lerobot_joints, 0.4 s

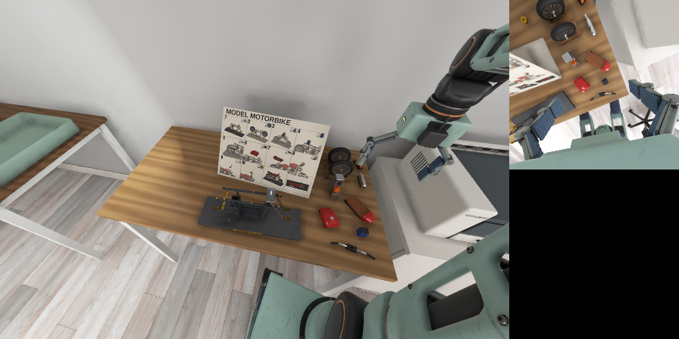R joints 7 6 -1 106 0 69 -8, 434 -57 271, 0 0 -100, 0 -100 0, 138. Torso joints 296. Base. Camera -8 165 649, 60 25 -76, 38 -92 0
{"j1.pos": 6.7, "j2.pos": 5.6, "j3.pos": -1.4, "j4.pos": 105.6, "j5.pos": 0.1, "j6.pos": 68.8, "j7.pos": -8.1, "grip.pos": 100, "t1.pos": 295.8, "forward.pos": 0.0, "left.pos": 0.0, "turn_left.pos": 0.0}

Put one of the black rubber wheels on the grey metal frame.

{"j1.pos": 6.8, "j2.pos": 5.6, "j3.pos": -1.5, "j4.pos": 105.6, "j5.pos": 0.2, "j6.pos": 68.8, "j7.pos": -8.3, "grip.pos": 100, "t1.pos": 295.8, "forward.pos": 27.0, "left.pos": 36.4, "turn_left.pos": 0.0}
